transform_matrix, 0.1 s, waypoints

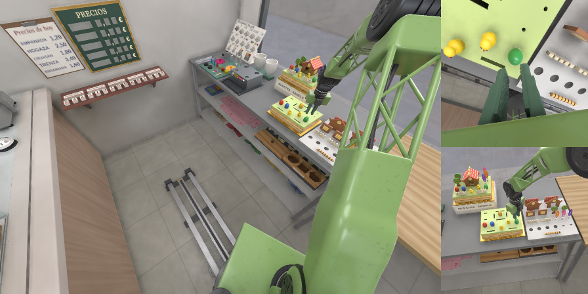R 927 121 111, 0 0 -100, 25 -97 0, 19. Camera 6 230 760, 54 29 -79, 47 -88 0
matrix: 0.969 0.246 0.002 0.927 0.246 -0.969 0.002 0.121 0.003 -0.002 -1.000 0.111; gripper: 0.019

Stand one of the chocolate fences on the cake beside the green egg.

matrix: 0.883 0.469 -0.005 0.917 0.469 -0.883 -0.001 0.090 -0.005 -0.001 -1.000 0.104
